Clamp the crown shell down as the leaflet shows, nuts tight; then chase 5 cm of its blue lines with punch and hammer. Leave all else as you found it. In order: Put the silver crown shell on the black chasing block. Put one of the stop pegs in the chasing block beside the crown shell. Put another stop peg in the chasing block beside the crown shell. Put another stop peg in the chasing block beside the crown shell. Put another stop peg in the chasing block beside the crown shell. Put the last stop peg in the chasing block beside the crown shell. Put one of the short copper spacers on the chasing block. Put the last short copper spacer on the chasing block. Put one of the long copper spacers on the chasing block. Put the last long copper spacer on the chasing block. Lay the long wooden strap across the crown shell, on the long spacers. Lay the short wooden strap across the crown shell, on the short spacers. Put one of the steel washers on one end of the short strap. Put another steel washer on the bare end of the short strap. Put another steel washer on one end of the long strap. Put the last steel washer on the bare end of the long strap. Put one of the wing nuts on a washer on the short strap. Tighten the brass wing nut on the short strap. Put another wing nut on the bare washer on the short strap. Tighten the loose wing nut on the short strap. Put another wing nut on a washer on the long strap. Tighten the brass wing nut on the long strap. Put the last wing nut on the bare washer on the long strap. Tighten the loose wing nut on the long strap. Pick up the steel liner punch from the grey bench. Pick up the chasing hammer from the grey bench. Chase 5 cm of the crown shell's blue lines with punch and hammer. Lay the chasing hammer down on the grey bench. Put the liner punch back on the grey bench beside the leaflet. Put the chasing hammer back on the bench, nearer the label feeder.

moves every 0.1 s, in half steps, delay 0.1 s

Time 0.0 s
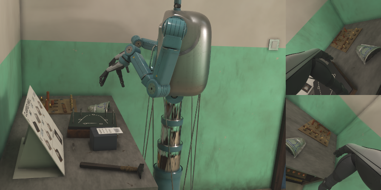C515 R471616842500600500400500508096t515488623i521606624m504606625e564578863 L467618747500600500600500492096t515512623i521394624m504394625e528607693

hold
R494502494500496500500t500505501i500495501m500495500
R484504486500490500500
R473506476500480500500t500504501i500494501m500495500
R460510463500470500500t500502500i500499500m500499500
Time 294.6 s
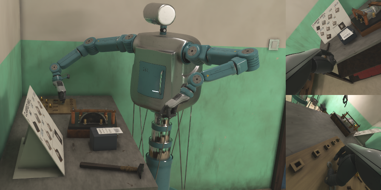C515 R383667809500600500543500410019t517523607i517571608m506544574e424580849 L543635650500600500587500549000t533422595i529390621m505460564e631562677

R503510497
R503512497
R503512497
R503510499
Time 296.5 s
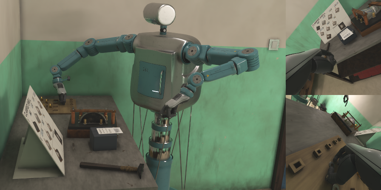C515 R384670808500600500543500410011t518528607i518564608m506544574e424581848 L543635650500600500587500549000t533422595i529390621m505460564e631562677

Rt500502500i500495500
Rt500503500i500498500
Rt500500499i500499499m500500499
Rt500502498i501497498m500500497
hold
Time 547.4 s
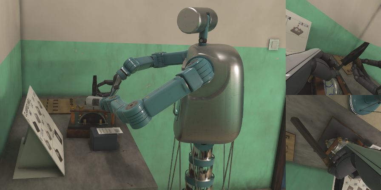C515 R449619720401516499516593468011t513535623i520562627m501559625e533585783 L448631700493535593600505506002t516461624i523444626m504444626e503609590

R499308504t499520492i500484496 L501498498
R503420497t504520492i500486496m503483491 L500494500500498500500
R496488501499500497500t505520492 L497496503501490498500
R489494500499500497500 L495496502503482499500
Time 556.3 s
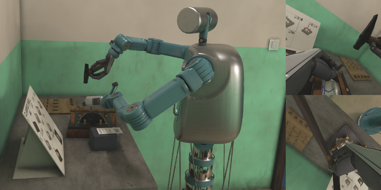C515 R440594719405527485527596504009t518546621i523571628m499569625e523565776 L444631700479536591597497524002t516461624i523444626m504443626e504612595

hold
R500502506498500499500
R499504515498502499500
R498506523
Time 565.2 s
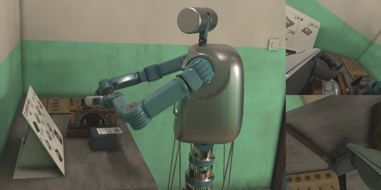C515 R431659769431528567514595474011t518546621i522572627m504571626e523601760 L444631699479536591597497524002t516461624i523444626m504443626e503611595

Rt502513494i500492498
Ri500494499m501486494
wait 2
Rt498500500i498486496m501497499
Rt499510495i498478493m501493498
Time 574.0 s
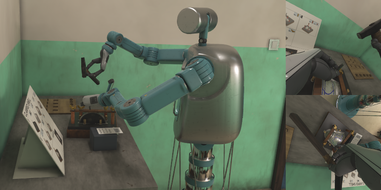C515 R435593720408538491539583459010t518545621i522571627m504569624e520579770 L441631700482540590596487525002t516461624i523444626m504443626e500607595

R484500497500498494500 L498506495e496492499
R485500499500498494500 L503504499501500498500e499494497
R487502502500500494500
R492502499
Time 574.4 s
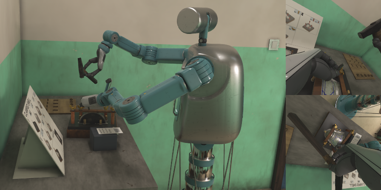C515 R431594719410542489543581460010t517545621i522571627m504569625e518577766 L440632699482540590595483526002t516461624i523444626m504443626e499606596

L501502498
hold
hold
R502498501506496502500
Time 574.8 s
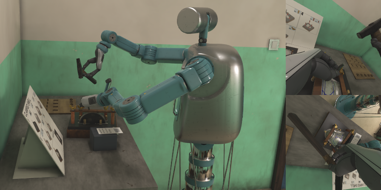C515 R430594719411544489544580460010t517545621i522571627m504569625e517576765 L440632699482540590595483526002t516461624i523444626m504443626e499606596

R503498499511492504500
R503496499517490506500
R503498497519490507500
R503498497516492508500
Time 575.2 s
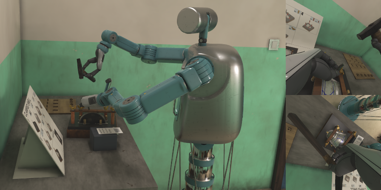C515 R430594719410542489544584468010t517545621i522571627m504569625e517575765 L440632699482540590595483526002t516461624i523444626m504443626e499606596

R505498498513492505500
R502498501509496503500
R506520500
R533636497
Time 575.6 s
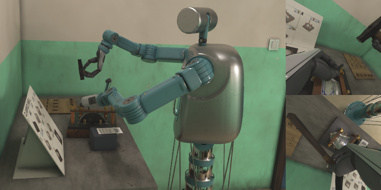C515 R431594719409540488542589480010t517545621i522571627m504569625e517575765 L440632699482540590595483526002t516461624i523444626m504443626e499606596

R557716494
R517554500
R461336503
R455312497t494515492i500483496 L501496498
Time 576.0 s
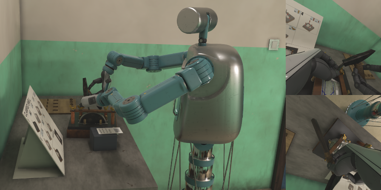C515 R437618719409540489542589480009t522546620i521573627m504566623e523588770 L440632699482540590595483526002t516461624i523444626m504443626e499606596

R485422495499498497500i499485497m501489496 L498494499
R492492504499498496500t501515492 L490496505500500494500
R486500504499500496500t503515493i499487497 L484500503500498489500
R484502497499500496500t504515493 L489504496501498492500
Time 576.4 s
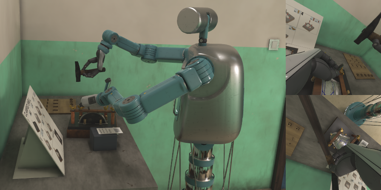C515 R430594719410541487543588480009t516546620i522570627m504568624e517575764 L439631699483540590595481526002t516461624i523444626m504443626e499605596

R484500497500498494500t505515493i499487497 L498506493
R485500499500498494500 L503504497
R485502499500500494500
R490502499
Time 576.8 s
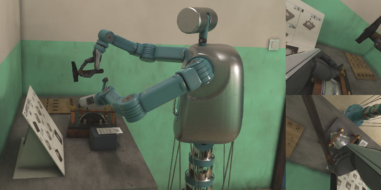C515 R427595719412545487547586481009t518545621i523571627m504567624e515573760 L438632699484540590594478527002t516461624i523444626m504443626e498604596

hold
hold
hold
R504500508 L500502500
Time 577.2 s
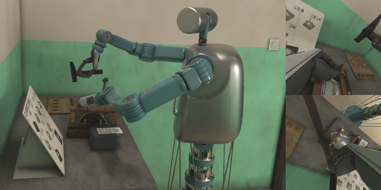C515 R426595719413547487549585481009t519545621i523571627m504566624e514572758 L438632699484540590594478527002t516461624i523444626m504443626e498604596

R505504517499500502500
R505506523501500504500
R506510532 L500500500
R511518555502502507500 L499494502
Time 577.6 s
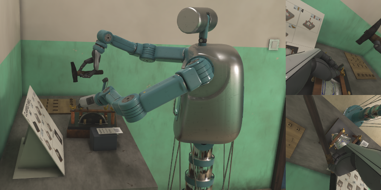C515 R426596721412546487548586481009t519545621i523571627m504566624e515573761 L438632699484540590594478527002t516461624i523444626m504443626e498604596

R515528584505504510500e538522566 L499486504499500502500
R518532601506504513500e550524575 L509484505500502511500
R521534605506504513500e554526570 L523490502500504519500
R520540600506504513500e556528564 L531496496500506523500
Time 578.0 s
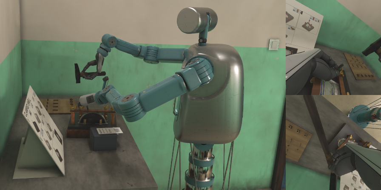C515 R428600735409541490542589482009t519545621i523571627m504566624e522578773 L438631699483540590594479527002t516461624i523444626m504443626e498604596

R520546596506504513500 L531494496502506526500
R518560589506504513500 L530496498500506525500
R515574577504504512500 L530496500500506525500
R514590558505502510500 L530496498500506525500e522522486
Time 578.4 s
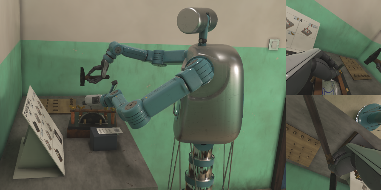C515 R432611758405531495532594486009t519545621i523571627m504566624e534584785 L445629699480537591597498523002t516461624i523444626m504443626e503610593

R510600537505502510500 L529498497500506523500e521518488
R509606524503502510500 L517506495501504515500
R509610516504502508500 L506512494
R506608513502504505500 L499510496
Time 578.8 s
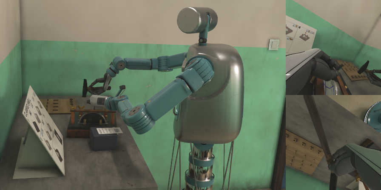C515 R434632768403524497524596488009t519545621i523571627m504566624e542593788 L450629698478534591597513519002t516461624i523444626m504443626e507614591

R504598508501502504500
R503572503
R502544501
R501524498
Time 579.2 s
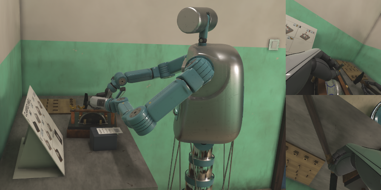C515 R435652770402521498521597489009t519545621i523571627m504566624e544601785 L450630698478534591597513519002t516461624i523444626m504443626e508615591

R501516498
R500508500
hold
hold
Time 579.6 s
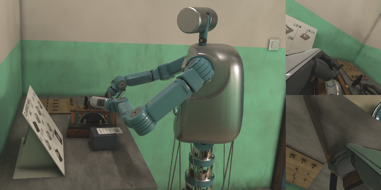C515 R435656770402521498521597489009t519545621i523571627m504566624e544603784 L450630698478534591597513519002t516461624i523444626m504443626e508615591

hold
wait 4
R501504498
R498512499499500497500
R500514500498500495500
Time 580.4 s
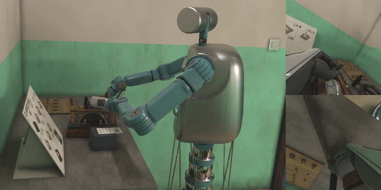C515 R435657770402522499522597489009t519545621i523571627m504566624e543603784 L450630698478534591597513519002t516461624i523444626m504443626e508615591

R500510500498500495500
R500506500
hold
hold
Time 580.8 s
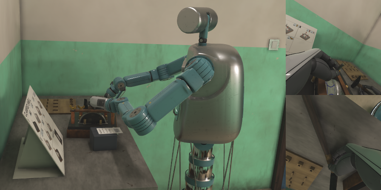C515 R435659770403524498524596488009t518545621i523571627m504566624e542604782 L450630698478534591597513519002t516461624i523444626m504443626e508615591

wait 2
Rt499500500i500505500m500509500
Rt498500500i500507500m500508499
Ri500508500m501508498
Rt498501499i500503500m500508499
R500504500t498501500i500498500m500504501
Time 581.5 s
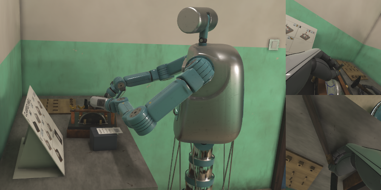C515 R435659770403524498524596488016t517544621i523577627m505574623e542603783 L450630698478534591597513519002t516461624i523444626m504443626e508615591

Rt499501500i500495500m499502502
Rt500501500m499501503
Rt502501500m499500503
Rm500499501
Rt503501499m501498499
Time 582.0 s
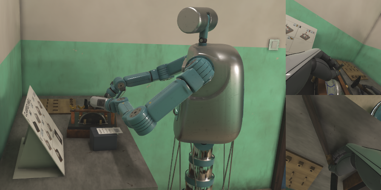C515 R435659770403524498524596488017t516544622i523574627m504578626e542603782 L450630698478534591597513519002t516461624i523444626m504443626e508615591

Rm501499498
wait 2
R500502500501506498500t500502500m500501499
R501502498501514498500m499502499
R499502496501524496500t499502499m499503499
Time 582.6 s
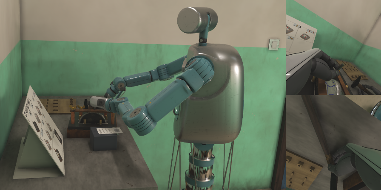C515 R435659770403525500524596487017t518543621i523573627m505576624e542604782 L450630698478534591597513519002t516461624i523444626m504443626e508615591

R498502493502532494500t499502499m499504500
R496502492502536494500t499502499m500504501
R496502492501538496500
R496502492503538497500m501502501
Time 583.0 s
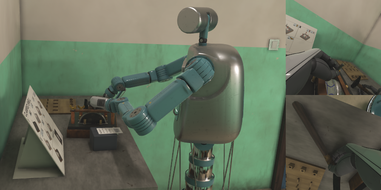C515 R435659770406528520525595484018t517543621i523573627m504578623e539605779 L450630698478534591597513519002t516461624i523444626m504443626e508615591

R496502494504538495500m501499501
R494502494502538494500m501497501
R494502494501538496500t501502499m500495500
R496502494503536497500m499498499
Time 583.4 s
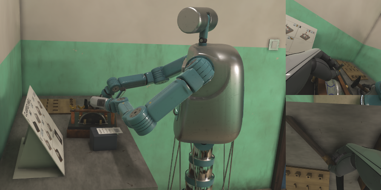C515 R435659770416530544523595479018t516543621i523573627m505578625e533607771 L450630698478534591597513519002t516461624i523444626m504443626e508615591

R496500494504534495500
R495502496502528494500
R497502497501522498500m500501500
R498502499500512500500
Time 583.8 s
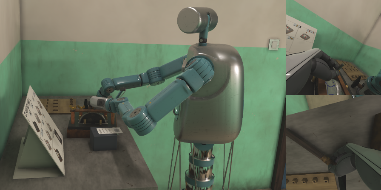C515 R434659769429532563521595476017t517543621i523573627m504576624e526606761 L450630698478534591597513519002t516461624i523444626m504443626e508615591

R500500500
hold
hold
Rt498489503i498489498m500499501
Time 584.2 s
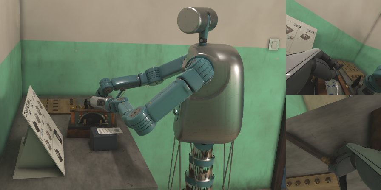C515 R434659769433532567520595475017t517543621i523573627m504576624e525606759 L450630698478534591597513519002t516461624i523444626m504443626e508615591

Ri498487498m500497501
Ri499493498
R498498499i500497499m500496501
Rt500498500m500496500
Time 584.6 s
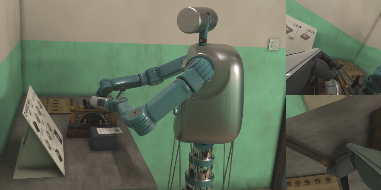C515 R434660769433532567520595475022t515532624i521565626m504574625e525606759 L450630698478534591597513519002t516461624i523444626m504443626e508615591

Rm500495500
Rt500499500m500495500
Rt500498500m500495500
Rm500495500
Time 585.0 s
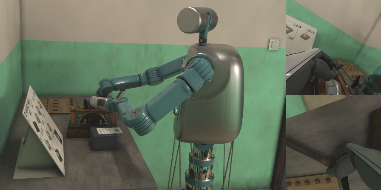C515 R434660769433532567520595475021t515531624i521566626m504568625e525606759 L450630698478534591597513519002t516461624i523444626m504443626e508615591

Rm500495500
Rt500503499i500496499m500499499
Rt502516495i499488496m500495497
Rt503527490i499481493m500492496
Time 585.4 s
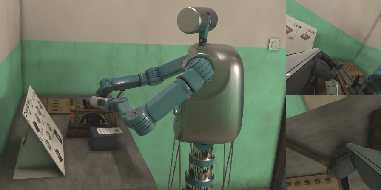C515 R434660769433532567520595475018t515532624i521565625m504565625e525606759 L450630698478534591597513519002t516461624i523444626m504443626e508615591

Rt503527488i499480492m500490496
Rt505525489
hold
Rt505524489
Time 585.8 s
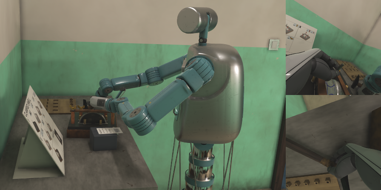C515 R434660769433532567520595475012t516537622i522563625m504564624e525606759 L450630698478534591597513519002t516461624i523444626m504443626e508615591

hold
Ri498480492
hold
hold
hold
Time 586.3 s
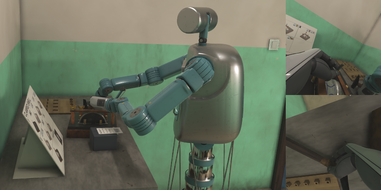C515 R434660769433532567520595475012t516537622i521563625m504564624e525606759 L450630698478534591597513519002t516461624i523444626m504443626e508615591

hold
hold
R500480500498498499500
R502456501496494501500
R503428499494492504500
